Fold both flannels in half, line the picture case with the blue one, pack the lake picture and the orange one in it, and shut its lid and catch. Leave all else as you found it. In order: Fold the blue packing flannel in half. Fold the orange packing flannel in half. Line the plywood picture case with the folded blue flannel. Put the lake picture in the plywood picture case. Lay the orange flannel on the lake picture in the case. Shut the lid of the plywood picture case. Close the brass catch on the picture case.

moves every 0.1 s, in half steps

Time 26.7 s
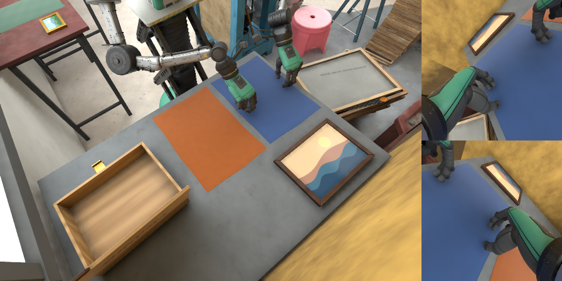C561 R519676381501600499572498431034t515519625i524569625m506568625r490540566l479539560e416639404 L558678410500600498455502589033t515480625i524431625m506433625r490460566l479461560e564606512

Rt500506500i500496500m500495500 Li500504500m501505500
Rt500507500i500496500m500495500 Lt501492499i500504500m501505500
Rt501508499i500496500m500495500 Lt501492499i500504500m500505500
Rt501508499i500496500m500495500 Li500504500m500505500
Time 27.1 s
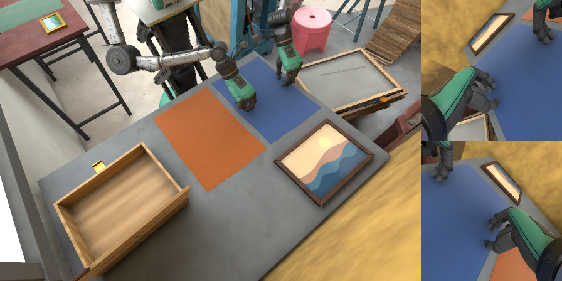C561 R519676381501600499572498431024t514523625i524563625m506560625r490540566l479539560e416639404 L558678410500600498455502589021t514475624i524437625m507440625r490460566l479461560e564606512

Rt501507499i500496500m500495500 Lt501494500i500504500m500505500
Rt501506500i500495500m500495500 Li500504500m500505500
R499508497i500495500m500495500 Lt501495500i500505500m500506500
Rt500505500i500495500m500495500 Lt501494500i500505500m500506500
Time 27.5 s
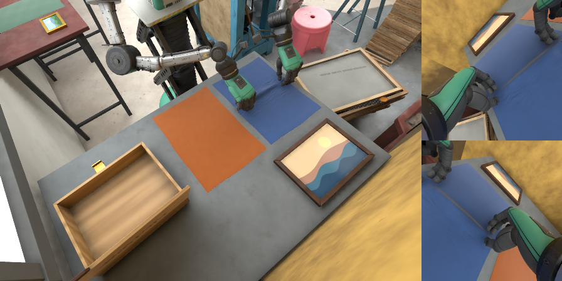C561 R519676381501600499572498431013t515529625i524557625m506555626r490540566l479539560e416639404 L558678410501600498455502589011t515471625i524442625m507446626r490460566l479461560e564606513

Rt500506500i500495500m500494500 Lt500493500i500505500m500506500
Rt500507500i500495500m500495500 Lt500495500i500505500m500506499
Rt501507500i500495500m500495500 L500510500t500498499i500506500m499502499
R501510498t501501499i500494499m500496499 Li500506499
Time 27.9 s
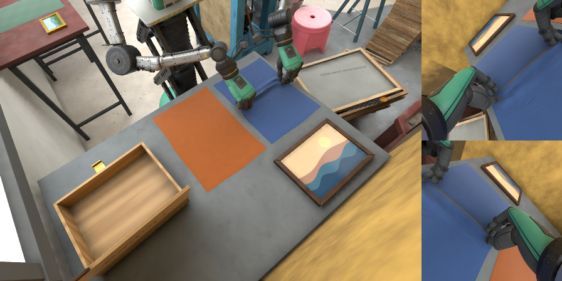C561 R519676381502600499572498431004t514532625i524552626m506550627r490540566l479539560e416639404 L558678409501600498455503589005t515468625i524448626m507450626r490460566l479461560e564606512

R501508498t501510498i499496499m500495498 L497508501t500491498i499504499m499505498
R500492500t502525491i497491496m499489493r500500498l500500498 L497492501t502477492i497508496m499512494r500500498l500500498
R497472501500500500500t504538483i495486493m498483489r500500497l501500497 L499470502t504465485i496513493m498517490r500500497
R498450499499500497500t504540479i494482490m497482487r500500497 L502448501498500499500t504462480i496514492m497520487r500500497l501500497e508474510
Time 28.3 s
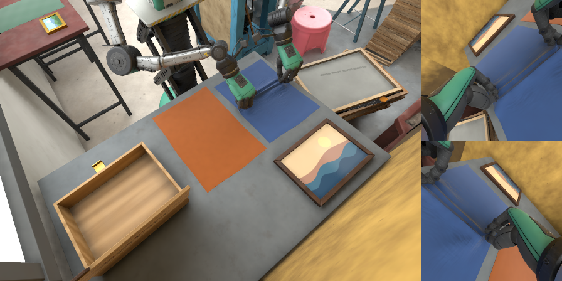C561 R519674381501600499572498430000t515538624i524549625m506547625r490540564l479539558e416639403 L558675409501600498455502589000t516463624i521455623m508451626r490460564l478460558e564606513

R497440501498500496500t505537480r500500497l501501497 L499440502497500498500i498513493r500500497
R497458501i493483491m498483488r500500497 L499458502r500500497l501499498
R498484499r500500497l500500498 Lm497521487r500500497l501500498
R501498498i493482491m498487491r500500497l500500498 Lr500500497l500500498
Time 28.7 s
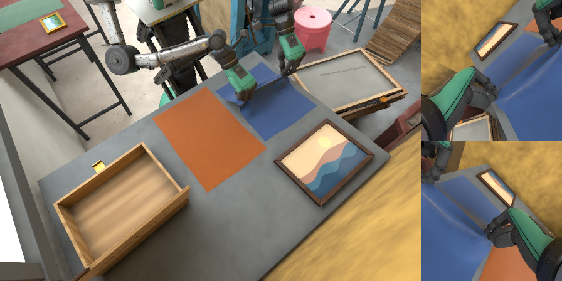C561 R519665382503600497572496431000t515542623i524549625m506543622r490540561l479540555e416637402 L557667410502600496455504589000t516462624i522455623m506450626r490460561l479460556e566602515

Rl500500498 Ll500500498
Ri493481491r500501498l500501498 Lt504463480i496514493r500499497l500500498
Rr500501498l500501498 Ll500499498
Rt505534481 Ll500499498
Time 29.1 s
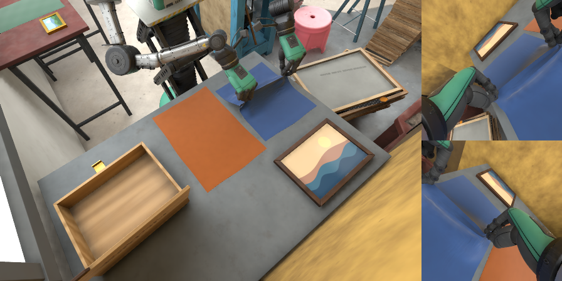C561 R519665381503600497572496431000t515542623i525549625m506542622r490541558l478541552e416637402 L558667410501600497455504589000t516462624i522455624m507451626r490460558l479460553e566602515

Rm498487492r500501499l500501499 Lr500499499
Rl500501499 Ll500499499
Rr499502499 Lr499499499
R499498502i493481490 L500498500r499499499
R499470502498500499500t505535480 L499468502498500499500r500498499
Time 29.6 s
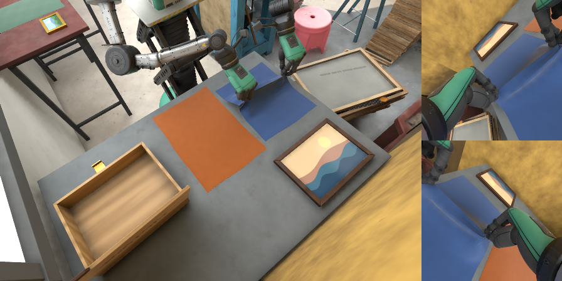C561 R519665381503600497572496431000t515542623i524549625m506542623r490542556l478542551e416637402 L558667410501600497455504589000t516462624i523455624m507451626r490458556l478458551e566602515

R500428500497500498500 L499428502497500498500
R500402500498500496500 L499404502497500498500
R499400502498500496500e520474477 L500400500497500498500
R505408496498500496500e524472475 L503408495497500498500
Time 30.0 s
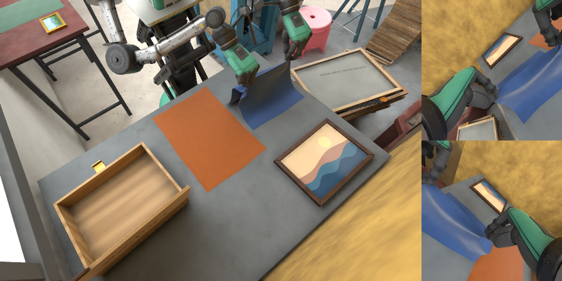C561 R519645381506600495572492431000t515542623i524549625m506542623r490543556l478542551e419633398 L558646409503600493455507589000t516462624i523455624m507451626r490457556l478458551e567596517

R510420487498500496500 L509420489495500497500
R521438473497500498500 L520438474e505478484
R532454458 L530454460
R540474444 L541472445
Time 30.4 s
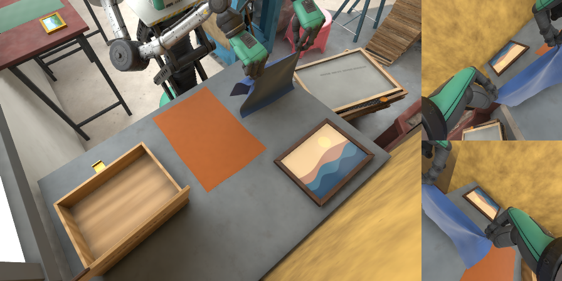C561 R523633376507600493572490431000t515542623i524549625m506542623r490543556l478542551e426627394 L562634404504600491455510589000t516462624i523455624m507451626r490457556l478458551e568592514

R548490433 L548490433
R550498430 L550496430
R547502432 L550500434498500499500
R534510450 L537510452497500498500
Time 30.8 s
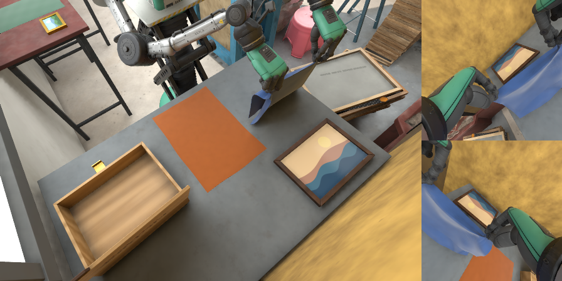C561 R535632360507600494572491431000t515542623i524549625m506542623r490543556l478542551e435620393 L573634388504600492456509589000t516462624i523456624m507451626r490457556l478458551e566592501

R517522475498500496500 L519524476e496504484
R495536504496500495500 L497538505495500497500
R479548527496500495500 L480546526493500496500
R471552538494500494500 L472552539493500496500
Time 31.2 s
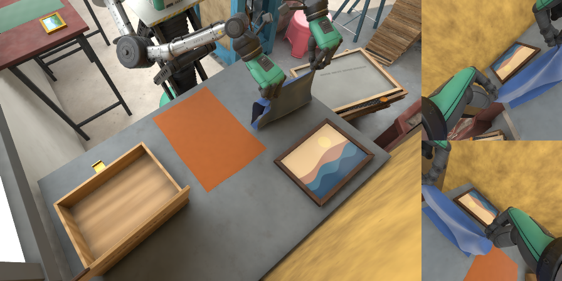C561 R533640362510599491571487431000t515542623i524549625m506542623r490543556l478542551e433624394 L572642390506599488456513589000t516462624i523456624m507451626r490457556l478458551e566595501

R467552544494500494500 L469552545493500496500
R468550546492500493500 L466550545490500497500
R465548547491500492500e440536518 L466550545489500496500
R464548549490498489500 L465548547490500494500
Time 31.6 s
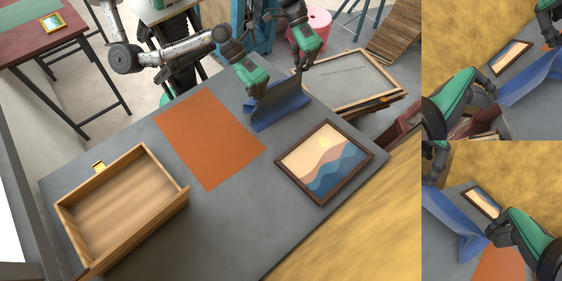C561 R526651371515598484570478432000t515542623i524549625m506542623r490543556l478542551e421633398 L565653399509598481456522587000t516462624i523456624m507451626r490457556l478458551e566600512

R464546549490498489500 L464546549488500493500t505462480
R464548549492498490500 L464548549487500495500
R465546547490500489500 L465548547487500495500
R465546547490500489500 L465548547488500493500
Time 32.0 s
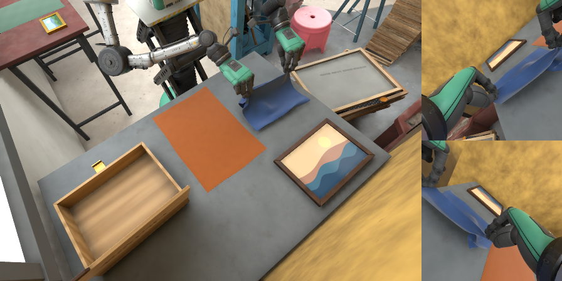C561 R519661381523594477568467434000t515542623i524549625m506542623r490543556l478542551e408640405 L558663410514595471457532584000t516462624i523455624m507450627r490457556l478458551e564605523

R464546549490498489500 L465548547488500493500e488516540
R464546549490498489500 L465548547488500493500e489514535
R465546547490500489500 L465546547488500493500
R475532534493500491500 L475532534491500495500
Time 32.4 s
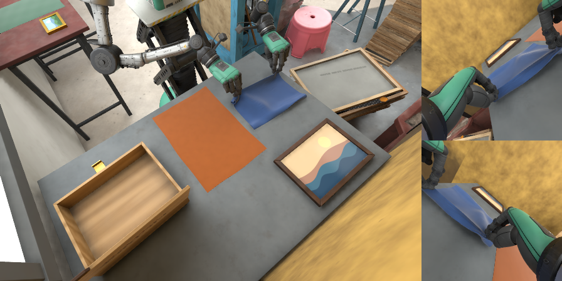C561 R512671391531590470565457437000t515541623i524549625m505541623r490543556l478542551e396644413 L550673419519591462459542581000t516462624i523455624m507450627r490457556l478458551e561609531

R491514516 L489514515
hold
hold
hold
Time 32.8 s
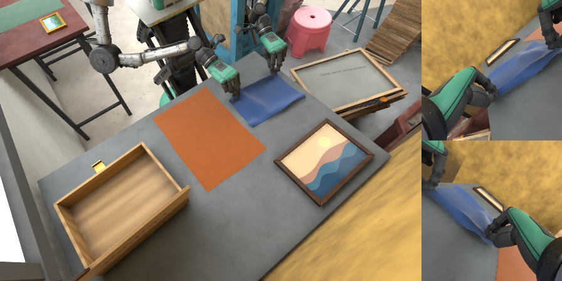C561 R512672392532590470565456437000t515541623i524548625m505541623r490543556l478542551e394645414 L550673420519590462459543581000t516462624i523455624m507450627r490457556l478458551e561609532

hold
hold
R499498502t505533482i494483491m498490492 L499498502t504465481i496512493m497519487
R498498503t502516492i498497498m500505499r500499502l500499501 L498498503t502481491i500498500m499505494r499501502l500501501
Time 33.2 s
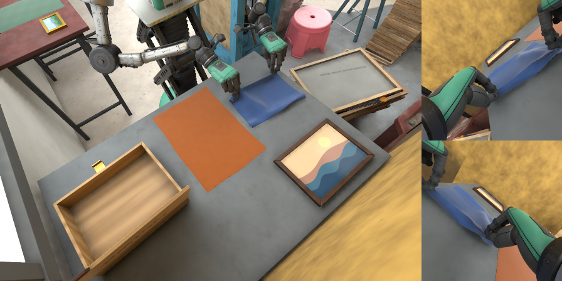C561 R511672392532590470565456437000t515541623i524548625m506541622r490543556l478542551e394645414 L550673420519590462459543581000t516462624i523455624m507450627r490457556l478458551e561609532

R495498504t500490501i501518502m501527505r500498506l501499504 L498498503t500507499i502479502m500483500r500502506l501502505
R495498504t500474502i500525500m502533504r500498509l501498508e499496495 L497498505t499523501i502474502m500479500r500502509
R495498504t499468503i499521499m500524502 L497498505t498528502i501480501m500479500l500501504
R495494504t500482501i499514499m500512499r500500504 L497494505t499516501i499486500m500486499r500501504
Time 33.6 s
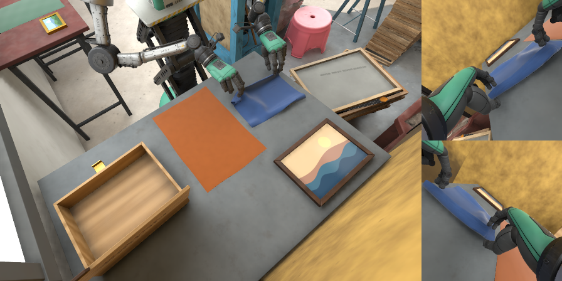C561 R510671393532590470565456437041t515518625i524574626m506573625r490540565l479540559e394644414 L549673421519590462459543581039t515482625i525429626m507427625r490459565l478460556e561609533

R496474507504500505500t500495499i499505499 L494472506505500503500l500500502
R491450507508500510500i500501500m500503500 L490450506510500506500m500497500r500500501
R484446495510502511500t500501500 L481446496512500507500l501500502
R473458479512502512500 L473456479512500507500
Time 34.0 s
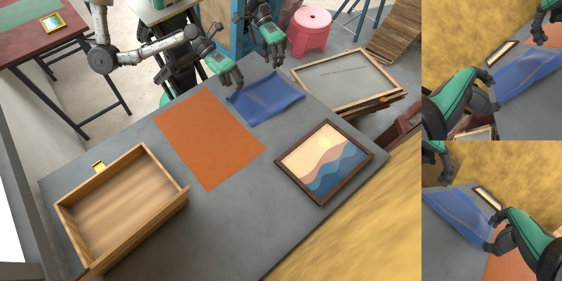C561 R508663394527593474567463435045t515516624i524577625m506576625r490540566l479540559e395643411 L547665422516593467458537583046t515484624i523423626m507423625r490460566l478460558e562605533

R458476452512500512500 L457474454513502505500
R445492431510500511500e453460461 L444492433515502506500e503532409
R436502419510500511500 L438502420513500505500e495536390
R435506413510500511500 L435504413513500505500e484536384
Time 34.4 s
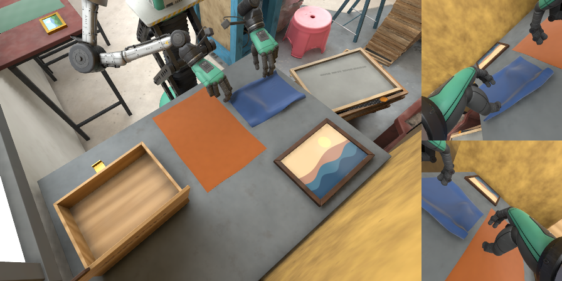C561 R495661379518597483570475433045t515517625i524577626m506577625r490540566l479540559e386635404 L534663407511597478457525587046t515484624i523423626m507423625r490460566l479460559e562611516

R435506413510500511500 L434504415512500507500e475534385
R434506415510500511500 L434504415512500507500e466526387
R432506414510500511500 L436504416511500504500e458518390
R433504412510500511500 L436504416511500504500e451510394
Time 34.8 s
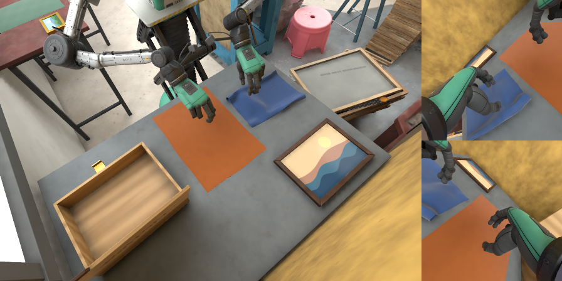C561 R481662360510599490572486432045t515517625i524577626m506577625r490540566l479540559e375624398 L520664389506599488456514589046t515484624i523423626m507423625r490460566l479460559e555617491

R433506412510502511500 L434506415510500506500e443506399
R434508415510502511500 L436506416510498506500e436502404
R441514423508500510500 L442514422510498506500e433500417
R448524435507500509500 L451524434509500505500e436500432
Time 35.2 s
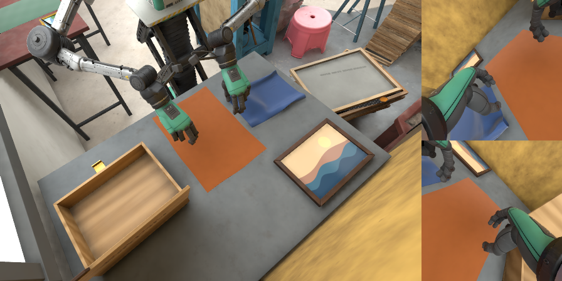C561 R467665343503600497572496431045t515517625i524577626m506577625r490540566l479540559e370615395 L506667372502600497455503589046t515484624i523423626m507423625r490460566l479460559e541617470

R466544459504500505500 L469542458505500503500e452508463
R487558483 L488558481e469516489
R497552498 L499554497
R499536502 L502536501
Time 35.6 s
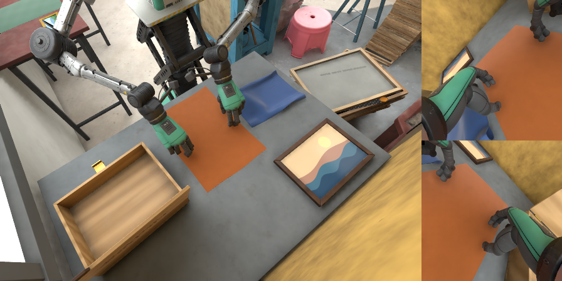C561 R464676339502600499572498431045t515517625i524577626m506577625r490540566l479540559e370617396 L503678368501600499455501589046t515484624i523423626m507423625r490460566l479460559e533619465

R501518503 L501518503
R502506501
R500506500
hold
Rt501503500i500497500m500497500 Lt501498500i500504499m500503500
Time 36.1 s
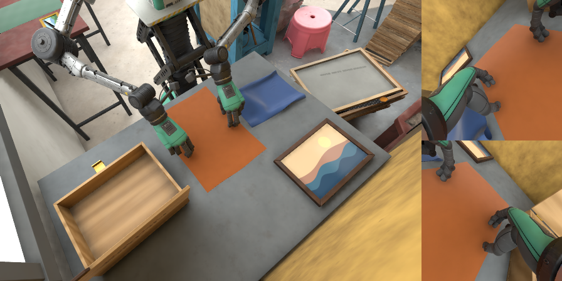C561 R464677339502600499572498431045t515517624i524577626m506577625r490540566l479540559e371618396 L502678368500600499455501589045t514483624i523424626m507423625r490460566l479460559e533620465

R500506500502500501500t500505500i500495500m500495500 L503508499500500500500t501495500i500506499m500505500
R501506498i500495500m500495500 L504508498502500501500i500505500m500505500
R502506497502500501500t500505500i500495500m500495500 Li500504500m500505500
Rt501505500i500495500m500495500 Li500504500m500505500
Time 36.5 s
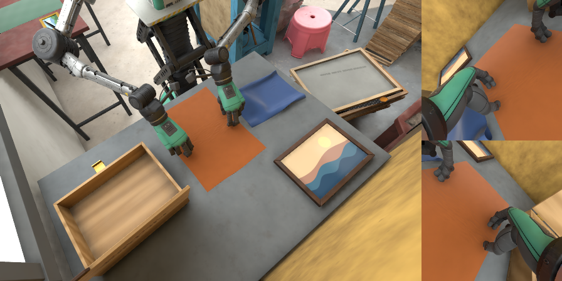C561 R464677339501600500572499431035t514520625i524570626m506570625r490540566l479540559e371618396 L502678368500600500455500589037t514481624i523430625m507429625r490460566l479460559e532620465

Rt501505500i500494500m500495500 Lt501496500i500504500m500505500
Rt501505500i500494500m500495500 Lt501495500i500504500m500505500
Rt500506500i500494500m500495500 Li500504500m500505500
Rt500506500i500494500m500495500 Lt501495500i500504500m500505500
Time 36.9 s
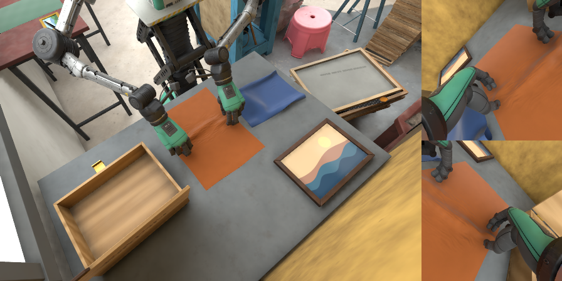C561 R464677339501600500572499431025t515524625i524563626m506564625r490540566l479540559e372618395 L502678368500600500455500589029t515479624i523435625m507435625r490460566l479460559e532620465

Rt500507500i500494500m500495500 Lt500495500i500504500m500505500
Rt501507500i500493500m500495500 Lt500494500i500504500m500505500
Rt501507500i499493500m500495500 Lt500494500i500504500m499505500
Rt500507499i499492499m500495500 Lt501494500i500504500m499505500
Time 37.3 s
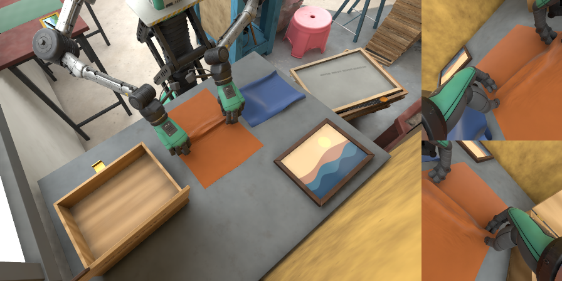C561 R464676339501600500572499431013t515530625i524557626m506558625r490540566l479540559e372618395 L502678368500600500455500589021t514476625i523440625m507440625r490460566l479460559e532620465

Rt500507499i500492499m500495500 Lt501493500i500504500m500505500
Rt500506500i500493499m500495500 Lt501493500i500505500m500505500
Rt500505500i500494499m500495500 Lt500493500i500505500m500505500
Rt500506500m500494500 Lt500492500i500505500m500506500
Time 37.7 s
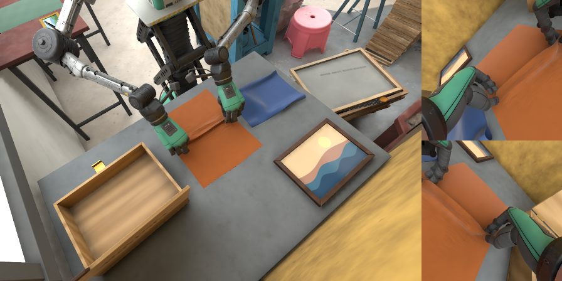C561 R464676339501600500572499431002t515535625i524550626m507553626r490540566l479540559e372618395 L502678368500600500455500589010t515471625i524445625m506446626r490460566l479460559e532620465

R500508500t500508499m500494499 L503508499t500492500i500505500m500506500
Rt501512496i498495498m499495497 Lt500491499i500505499m500506499
R501508503t503528489i495488495m498488493r500500498l500500498 Lt500491499i500505499
R501506503t505540480i493481491m497481488r500500497 L503506499t501489497i499504499m500504498
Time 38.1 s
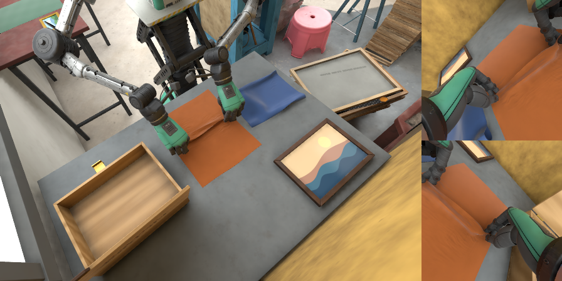C561 R464676339501600500572499431000t514536625i523549625m504550626r490540565l478540558e372618395 L502678368500600500455500589000t515466626i524450626m507451626r490460566l479460559e532620465

R499488502t506543477i492480489m499479487l501500497 L503490499t503474490i496511495m498511493r500500498l500500499
R498466499r500500497 L500468500498500499500t505461481i494518492m497518489r500500497l500500497
R500446500497500498500r500500497l501501498 L499446502497500498500t506458477i494520490m496520487r500500497
R501440503496500495500i492481490l500501498 L500442504495500497500m495519488r500500497l501500498
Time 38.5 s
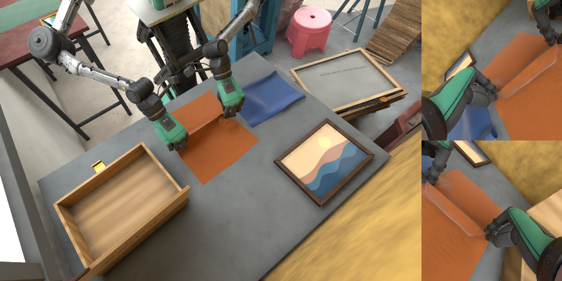C561 R464668339502600498572498431000t515537625i525548625m506551626r490540561l479540555e370615395 L502670367501600498455502589000t514461624i523451625m506458622r490460563l479460556e534618465

R498462503r500501497l500500498 L501462503r500500497l501499498
R499486502498500499500l500500498 L502486501498500499500t506462479r500500497l501499498
Rr500501497l500501498 Lr500500497l500500498
Rl500501498 Lr500500497l500500498
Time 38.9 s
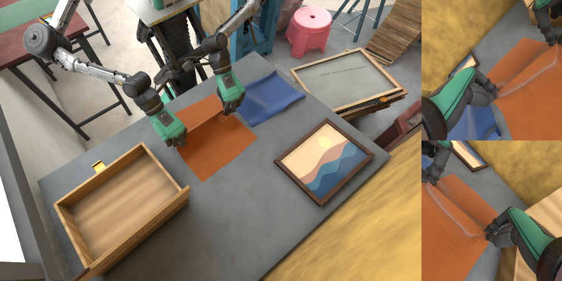C561 R464665339503600497572496431000t515537625i525549625m506551626r490541558l478541553e368613395 L502667368502600496455504589000t514461624i524451625m506458622r490460559l479460554e535617465

Rr500501498l500501498 Ll500500498
Lr500499498l500499498
R500492500r500501499 L500492500
R500458500498500499500r500501499 L500458500498500499500e510480494
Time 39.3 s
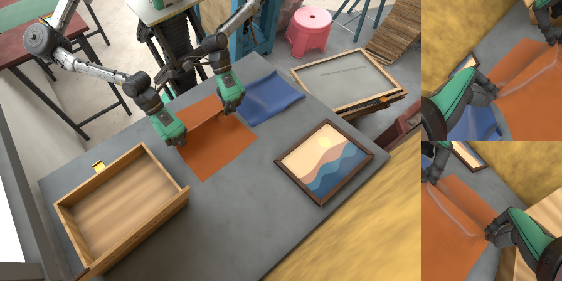C561 R464664339503600497572496431000t515537625i525549625m506551626r490542556l478542551e368613395 L502665368502600497455504589000t514461624i524451625m506458622r491459557l479459551e535617465

R498420499498500496500 L499420502497500498500r499499499l500499499e518468492
R500400500498500496500 L499402502495500497500e517464491
R501400498498500496500 L499402502497500498500r499499499e512466491
R505410491498500496500 L506410494497500498500r500498499e509466489
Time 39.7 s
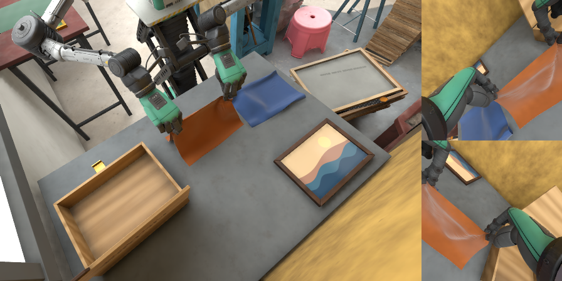C561 R464645339505600495572492431000t515537625i525549625m506551626r490543556l478542551e366606393 L502647368503600493455508589000t514461624i524451625m506458622r490458556l478458551e539610463

R512426484498500496500 L512424484497500498500e505468487
R523444469 L523442469
R534462455 L534460455
R543480442 L544478440
